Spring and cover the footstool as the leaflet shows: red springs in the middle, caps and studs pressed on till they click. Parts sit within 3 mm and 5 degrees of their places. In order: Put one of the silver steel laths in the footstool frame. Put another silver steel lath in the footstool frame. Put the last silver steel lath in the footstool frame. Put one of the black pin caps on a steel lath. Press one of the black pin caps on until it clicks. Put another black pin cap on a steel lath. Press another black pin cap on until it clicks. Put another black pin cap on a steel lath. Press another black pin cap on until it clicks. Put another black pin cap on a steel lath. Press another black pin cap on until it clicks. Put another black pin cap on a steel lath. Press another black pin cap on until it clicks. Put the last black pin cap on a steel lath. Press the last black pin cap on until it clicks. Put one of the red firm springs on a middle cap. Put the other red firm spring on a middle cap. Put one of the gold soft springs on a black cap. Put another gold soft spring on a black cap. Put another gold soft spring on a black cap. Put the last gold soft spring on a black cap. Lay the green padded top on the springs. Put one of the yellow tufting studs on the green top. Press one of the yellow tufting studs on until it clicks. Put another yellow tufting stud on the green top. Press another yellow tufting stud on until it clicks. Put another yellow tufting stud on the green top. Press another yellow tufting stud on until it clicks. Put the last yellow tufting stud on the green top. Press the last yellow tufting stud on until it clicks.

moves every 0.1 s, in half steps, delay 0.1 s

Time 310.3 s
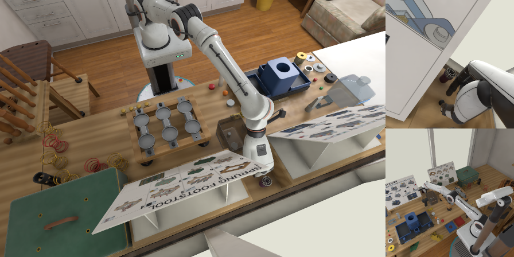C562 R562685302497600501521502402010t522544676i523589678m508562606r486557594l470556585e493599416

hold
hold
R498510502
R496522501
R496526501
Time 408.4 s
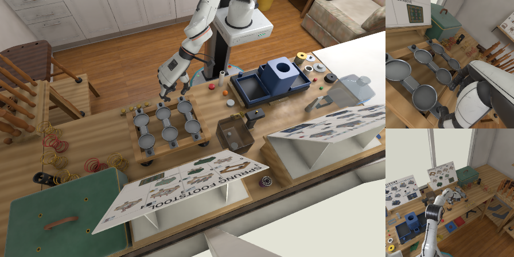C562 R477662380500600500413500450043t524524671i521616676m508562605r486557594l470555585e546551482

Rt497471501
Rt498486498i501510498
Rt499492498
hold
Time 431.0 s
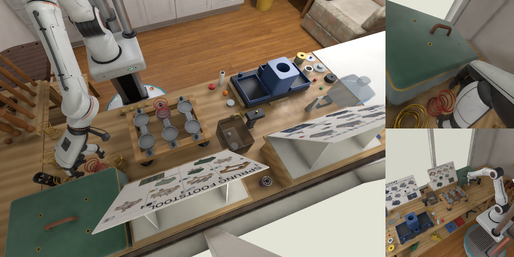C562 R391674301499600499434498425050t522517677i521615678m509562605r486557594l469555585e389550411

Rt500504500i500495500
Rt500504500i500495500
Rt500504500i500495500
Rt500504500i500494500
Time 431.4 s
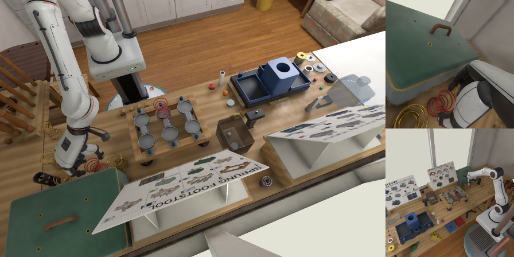C562 R391674301499600499434498425041t522523677i522609678m509562605r486557594l469555585e389550411

Rt500504500i500494500
Rt500501500i500498500
Rt500505499i500495499m500500498r500500498l501501498
Rt500509499i500491498m500500495r500500496l501501496
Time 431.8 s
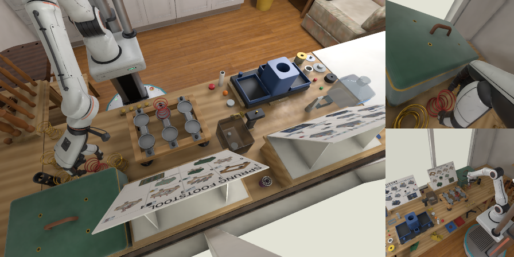C562 R391674301499600498434498425037t522525677i521605679m509562605r486557594l469555585e389550411

Ri501491498r500500496
R500496502t501510499i501491499m500500495r500500496l501501496
R500484502m500500496r500500496l501501496
R500466500m500500496r500500496
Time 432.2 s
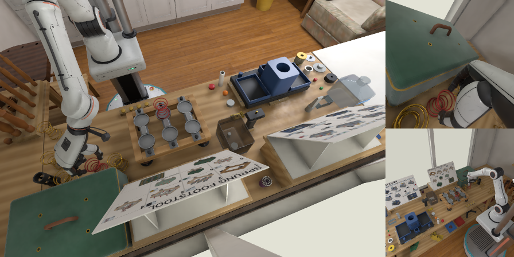C562 R391674301499600499434498425036t521526677i521604678m509562600r486557590l470556581e389550411

R500442500m500500496r499501496l500501497
R503420503m500500496r499501496l500501497
R512404509t501510499i501491499m500500496r500501496l500501497
R526398512500500500500t500510499m500501496r500501496l500501497
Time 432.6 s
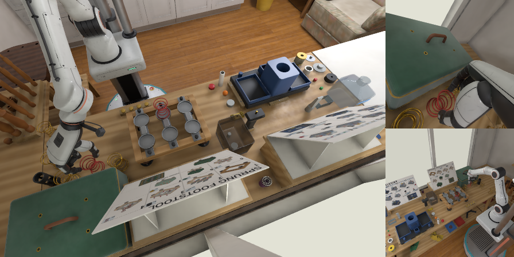C562 R391662301499600498434498425035t522527677i521604678m509562594r486558584l470558576e387546417

R545406518
R562418526i501490498m500502498r499502498
R579438533
R590458538
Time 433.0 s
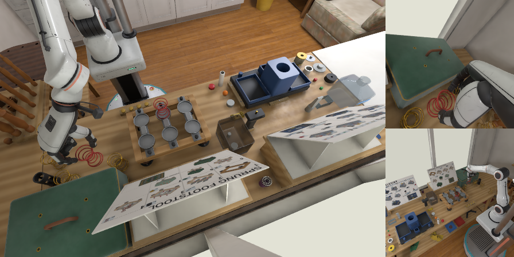C562 R399644305499600497434497425035t521527677i521604678m509563590r486559580l469559573e388542426

R599480542
R601494542
R603506543
R599510542
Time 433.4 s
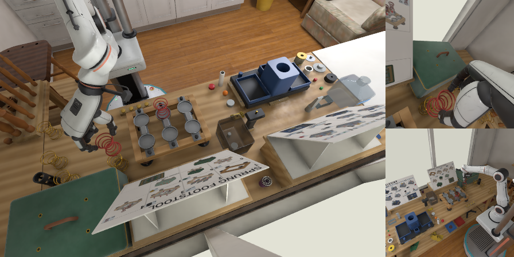C562 R419637313499600497434497425036t521527677i522603678m509564589r486560580l469559573e393541430

R599512542
R599512542
R601514542
R599514542
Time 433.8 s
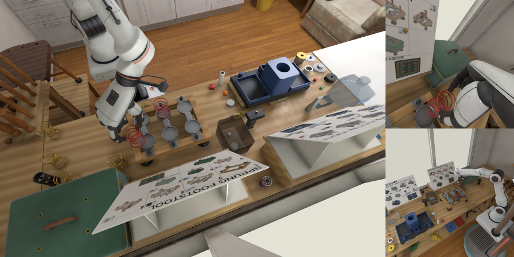C562 R444639323499600497434497425036t521527677i522603678m509564589r486560580l469559573e401544429

R593516541
R582516536500498500500
R565516529
R549516521
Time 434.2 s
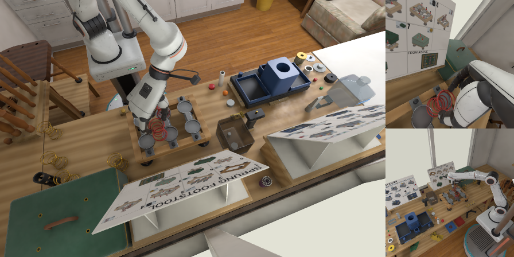C562 R463642331498600498434497425036t521527677i522603678m509564589r486560580l469559573e412549428

R524510511
hold
hold
hold
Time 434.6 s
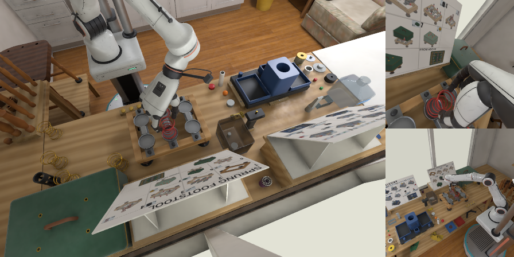C562 R472645334498600497434497425036t521527677i522603678m509564589r486560580l469559573e416551427

hold
Rt502510499r500501499l500500499
R496498501
R494496501
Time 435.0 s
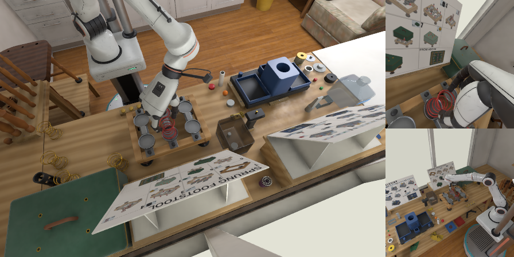C562 R472645334498600498434497425036t522527677i522603678m509564589r486561579l469559572e416551427

hold
hold
hold
R500502502
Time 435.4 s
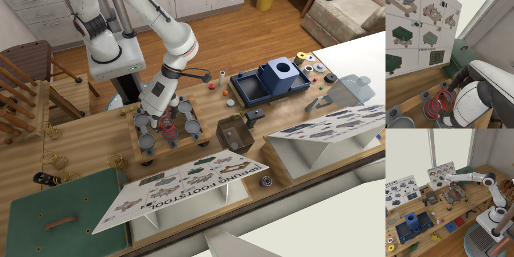C562 R472645334498600498434497425036t522527677i522603678m509564589r486561579l468559572e415551427

R503506503
R502508502
R500508502
R498508502
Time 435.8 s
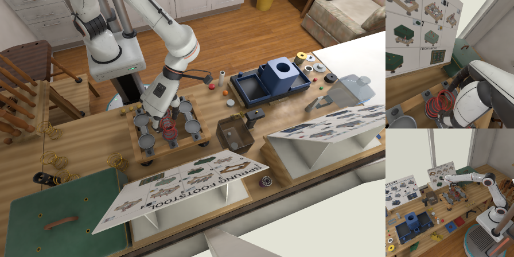C562 R473647334498600498434497425036t522527677i522603678m509564589r486561579l468559572e416551427

R498506502
R498506502
R498506502
hold
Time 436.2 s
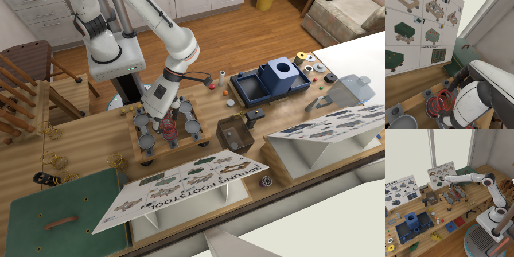C562 R473649335498600498434497425036t522527677i522603678m509564589r486561579l468559572e417552427

hold
R498500502t500507499i501493499
Rt500502500i500498500
Rt500499500i500501500
Rt500498500i500501500
Rt500498500i500501500
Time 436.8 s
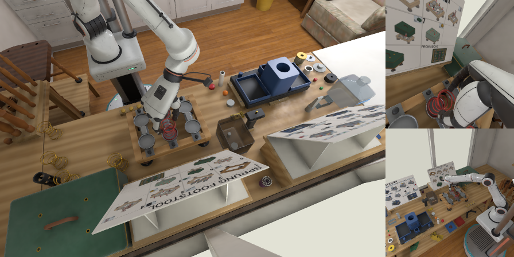C562 R473649334498600498434497425037t522526677i521605678m509564589r486561579l468559572e417552426

Rt500497500i500502500
Rt500495500i500506500m500499502r500499502l500499502
Rt500492500i500510500m500499508
Rm500497511r500497509l501499506
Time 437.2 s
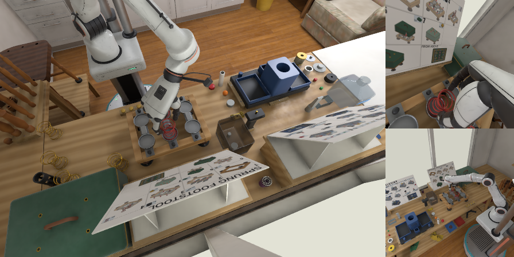C562 R473650335498600498434497425041t522524677i521607678m509564589r486561579l468559572e417552427

Ri500504500m500499510r500498506l502496506
Rm500500507l501498507
Rm500501504r500500503l501499506
Rm500500503
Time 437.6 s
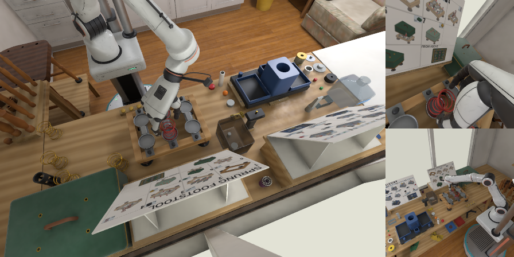C562 R473649335498600498434497425051t522517677i521616678m509562603r486558587l469555580e417552427

Rr500500503
Rr500500503l501500501
Rr500500503
R498494500r500500503l500500501
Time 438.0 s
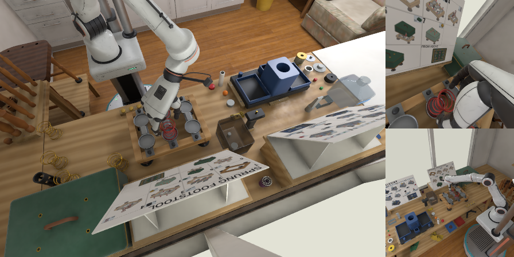C562 R473649335498600498434497425051t522516677i521616678m509562605r486558591l470555584e417552427

R498472500
R492450498500502500500
R473446490500504500500
R451458479502506500500
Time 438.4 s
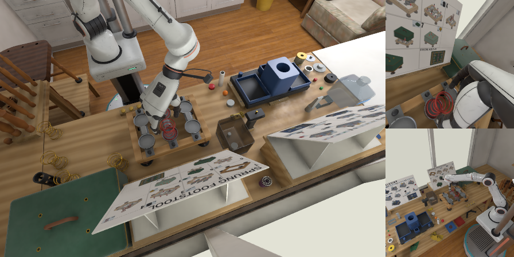C562 R472644334498600498434497425051t522516677i521616678m509562605r486558594l469555585e416551427

R423486467502510498500
R407514459500512500500
R401530456500512500500
R407536459500510500500
